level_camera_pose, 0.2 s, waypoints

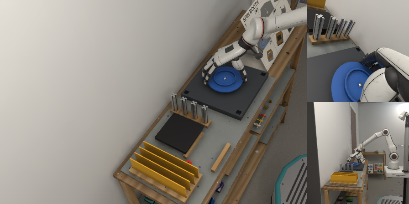R 168 1097 1075, -2 100 -6, -100 -2 8, 136, tips 21 -19 173, 30 154 174, 6 151 177, -17 148 173, -39 141 149. Base. Camera 1159, -11 74 67, 99 15 0
R542774519498600494400498508136t500500500i500500500m500500500r500500500l500500500 B500500500

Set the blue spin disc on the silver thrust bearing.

R542773519498600494400498508135t498526504i497477505m501488502r501496501l499505497
